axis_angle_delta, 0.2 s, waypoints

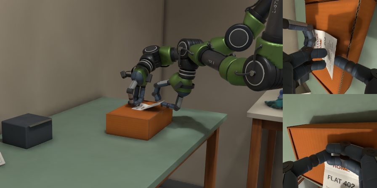R 624 32 82, 5 46 -89, 7 -89 -46, 0, tips 0 -7 128, 12 2 129, -12 1 127. L 526 6 100, 72 3 -69, -69 -3 -72, 10, tips 0 14 129, 12 -13 131, -12 -13 130. Base. Camera -36 1316 455, 42 -88 -22, -90 -44 3

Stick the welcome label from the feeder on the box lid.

right position: -0.2 0.0 -0.8; rotation: 0.88 0.35 0.33 0.7; thumb: 0.0 0.0 0.0; index: 0.0 0.1 0.1; middle: 0.0 0.6 0.3
left position: -0.3 0.0 0.1; rotation: -0.52 0.85 -0.10 0.1; gripper: 0.9; thumb: 0.0 -0.1 -0.2; index: 0.0 0.1 0.0; middle: 0.0 0.0 0.0
base: 0.0 0.0 0.0
